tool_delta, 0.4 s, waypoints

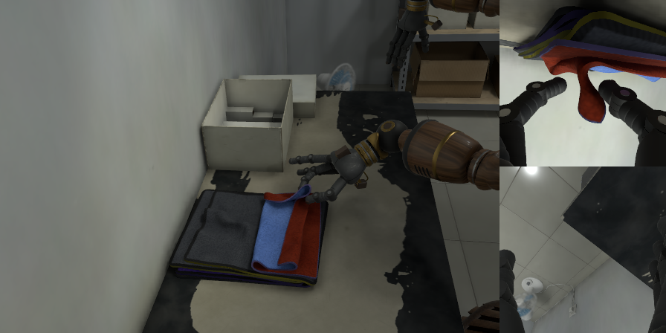R 463 622 1413, 0 100 0, -82 0 -58, 126, tips 0 -75 145, 23 74 147, 0 74 147, -23 74 147. L 85 710 867, -86 45 -23, 26 1 -96, 29, tips 0 24 145, 23 -99 133, 0 -23 146, -23 -99 133. Camera 1511, -4 58 81, 100 8 0

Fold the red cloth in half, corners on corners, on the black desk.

R500500500 L495502496502504501507t500504500i500496497m500497500r500496497
